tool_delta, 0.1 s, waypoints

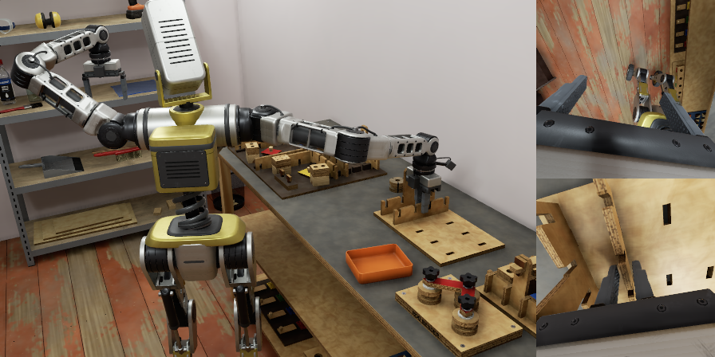R 431 814 1552, 0 100 0, 38 0 -93, 21. L -575 492 1858, 0 100 0, 100 0 -1, 110. Base. Camera 1713, -2 41 91, 100 6 0

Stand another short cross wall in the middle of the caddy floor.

R500500494500500500500 L500500500 B500500501
